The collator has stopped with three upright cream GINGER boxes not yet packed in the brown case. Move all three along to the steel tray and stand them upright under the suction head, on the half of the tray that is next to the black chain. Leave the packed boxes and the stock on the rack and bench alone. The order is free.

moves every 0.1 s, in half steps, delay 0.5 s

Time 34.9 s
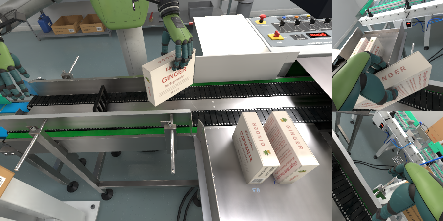C549 R375588360501600500545500411096t515488623i521606624m504606625r487607622l472604602e311567443 L500580369480597484438500578040t515483624i520428625m504428625r487429622l472430610e567548439

L551500493498464499500
L551500493500462500500
L549504488500462500500
L553512472500462500500t499480496
L554524456500464500500
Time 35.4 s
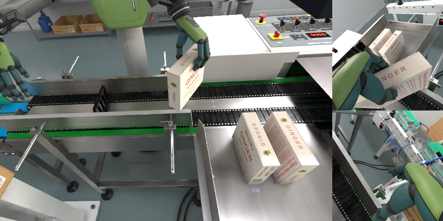C549 R375588360501600500545500411096t515488623i521606624m504606625r487607622l472604602e311567443 L515581367487597478414500551040t514484624i522428625m504428625r487428622l472429610e568549440

L546538436501472498500
L535550421501480498500e466512460
L523556413498488499500e459514455
L515556412498494499500e452518455
L511560410e445520452
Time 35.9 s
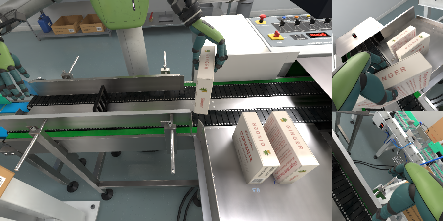C549 R375588360501600500545500411096t515488623i521606624m504606625r487607622l472604602e311567443 L529582363495597475402500518040t514484624i522428625m504428625r487428622l472429610e567549439

L507560409e439518450
L506552417e439516457
L505546427e438514461
L503536444t500480496i499509498
L500526458
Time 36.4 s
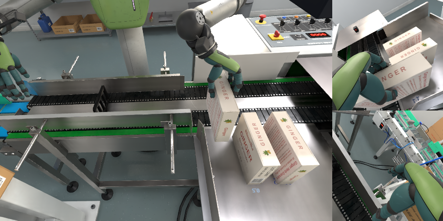C549 R375588360501600500545500411096t515488623i521606624m504606625r487607622l472604602e311567443 L539596343500597475400500500040t514484624i522428625m504428625r487428622l472429610e557554428

L500512477
hold
hold
hold
hold
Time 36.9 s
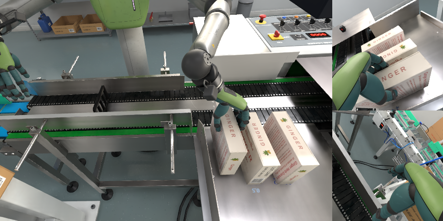C549 R375588360501600500545500411096t515488623i521606624m504606625r487607622l472604602e311567443 L541610322500597475400500500040t514484624i521428625m504428625r487428622l472429610e541558416

hold
L501516498
L501532498
L498534499
L499524502
L500512500
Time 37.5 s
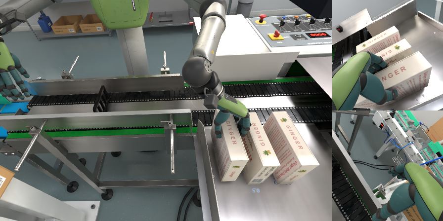C549 R375588360501600500545500411096t515488623i521606624m504606625r487607622l472604602e311567443 L541612319500597475400500501040t515484624i521428625m504428625r487429622l472429610e537558415

hold
hold
hold
L499500502t500490499i500505499m500503499r500501500l500501500
Lt499500500i500501500m500501500r500501500l500500501
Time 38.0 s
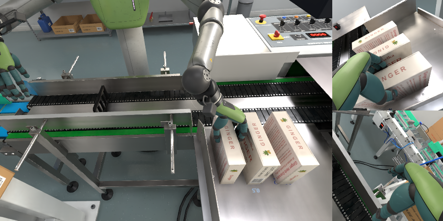C549 R375588360501600500545500410096t515488623i521606624m504606625r487607622l472604602e311567443 L541618319500597474400500501040t515484624i521428625m504428625r487429622l472429610e536561415

Lt500501500i500499500m500499500r500499500l500499500
Lt500501500i500498500m500498500r500498500l500498500
Lt500501500i500497500m500497500r500497500l500497499
Lt500502500i500497500m500497500r500497500l500497500
Lt500506500i500491500m500491500r500490500l500488500
Lt500511500i500487500m500486500r500486500l500485500
Lt500510500i500486500m500486500r500485500l501486498
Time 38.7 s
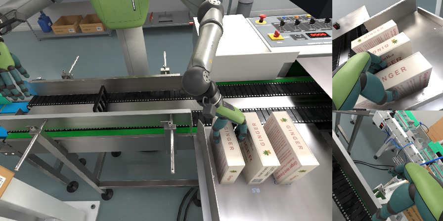C549 R375588360501600500545500411096t515488623i521606624m504606625r487607622l472604602e311567443 L541619319500597474400500501043t515486625i521428625m504428625r487428622l472429610e535562415

hold
Ll500496498
Lm500498500
L500488500
L501466503t500499500
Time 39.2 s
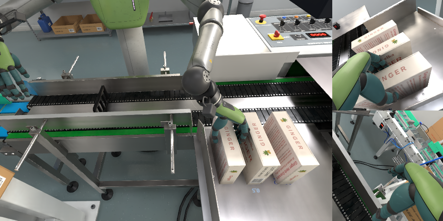C549 R375588360501600500545500411096t515488623i521606624m504606625r487607622l472604602e311567443 L541619319500597474400500501060t515492625i521417625m504417626r487417622l472416610e536562415

L501442509m501499499
L502424518500502500500e538464514
L500422534500506500500e553464525
L501426556500510500500m500501500e570470540
L501444575500516500500e580480556
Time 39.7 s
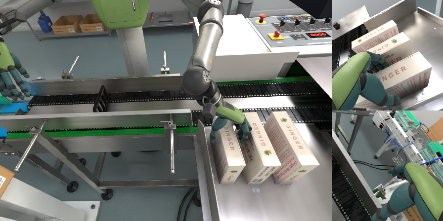C549 R375588360501600500545500411096t515488623i521606624m504606625r487607622l472604602e311567443 L541618319500597474400500501075t515498625i521409625m504409626r487408622l473411609e536561415

L501460585502520501500e580486567
L502470590501520503500e575490570
L502474588501518503500
L501480573502516501500
L500486558502514501500
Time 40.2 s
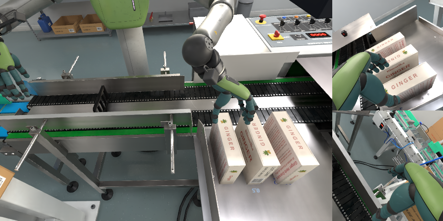C549 R375588360501600500545500411096t515488623i521606624m504606625r487607622l472604602e311567443 L541599327499596474400501505074t515498625i521409625m505408625r487408622l473410609e548554420

L501492539502510501500
L500496517
hold
hold
hold
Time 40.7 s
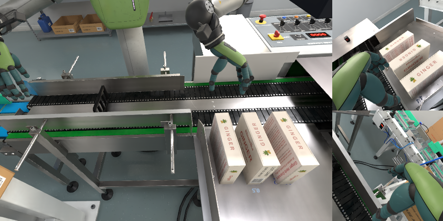C549 R375588360501600500545500411096t515488623i521606624m504606625r487607622l472604602e311567443 L541590349495596474402501521074t515498625i521409625m504409625r487408622l473410609e566551438

hold
hold
hold
hold
hold
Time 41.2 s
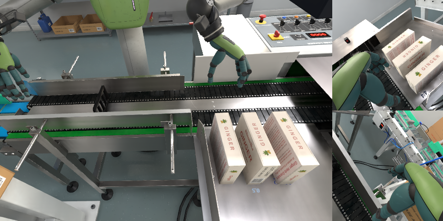C549 R375588360501600500545500410096t515488623i521606624m504606625r487607622l472604602e311567443 L541589354493597475403500526074t515498625i521409625m504409625r487408622l473410609e569550442

hold
hold
hold
hold
hold
